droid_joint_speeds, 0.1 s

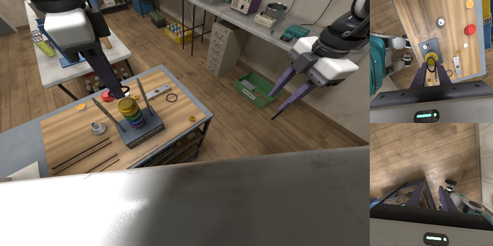R joints 118 74 -109 117 -80 94 -53, 378 -350 162, 0 0 -100, -100 -8 0, 50. L joints 126 38 -106 109 -61 89 -3, 393 146 248, 0 0 -100, 94 35 0, 32. Torso joints 373. Base. Head -6 60. Camera 136 -7 485, 49 -5 -87, -10 -99 0

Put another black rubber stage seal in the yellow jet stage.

[0.00, -0.01, 0.00, -0.01, 0.00, 0.00, 0.00, 0.61, -0.12, 0.06, -0.07, 0.12, -0.15, -0.12, 0.02, 0.76, -0.001, 0.000, 0.000, 0.00, 0.00, 0.00]
